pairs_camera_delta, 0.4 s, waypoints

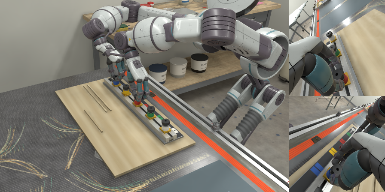R -143 -101 1548, 2 87 49, 72 33 -61, 24, tips 22 35 153, 34 80 154, 9 80 154. L -28 -3 1388, 2 87 49, -58 -40 71, 24, tips 21 -31 153, 33 -77 154, 9 -75 154. Base. Camera 806, 1 -86 -52

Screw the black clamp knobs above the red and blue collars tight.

R: position x=+1 y=-1 z=+1 rotation rx=+0.1 ry=+24.1 rz=+15.0 grip=-15 thumb thumb_x=+1 thumb_y=+18 thumb_z=-5 index index_x=-1 index_y=-9 index_z=-3 middle middle_x=+0 middle_y=-8 middle_z=-3 | L: position x=-1 y=+1 z=-2 rotation rx=-0.2 ry=+25.5 rz=+15.7 grip=-16 thumb thumb_x=+1 thumb_y=-17 thumb_z=-5 index index_x=-1 index_y=+9 index_z=-3 middle middle_x=-1 middle_y=+9 middle_z=-4 | base forward=+0 left=+0 turn_left=+0.0
